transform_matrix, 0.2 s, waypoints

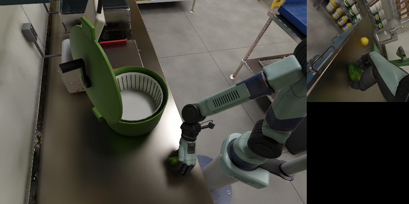R 303 198 17, 26 23 -94, -57 82 4, 51, tips 15 9 124, 21 74 126, 4 75 126, -12 73 122, -27 73 110. Camera 371 454 776, 17 -54 -82, -92 -39 7
matrix: -0.778 -0.574 0.256 0.303 -0.528 0.817 0.230 0.198 -0.341 0.043 -0.939 0.017; gripper: 0.051; thumb: 0.015 0.009 0.124; index: 0.021 0.074 0.126; middle: 0.004 0.075 0.126; ring: -0.012 0.073 0.122; little: -0.027 0.073 0.110

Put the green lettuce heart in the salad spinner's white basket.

gripper: 0.035; thumb: 0.015 0.016 0.124; index: 0.021 0.073 0.126; middle: 0.004 0.073 0.125; ring: -0.012 0.072 0.122; little: -0.027 0.071 0.110
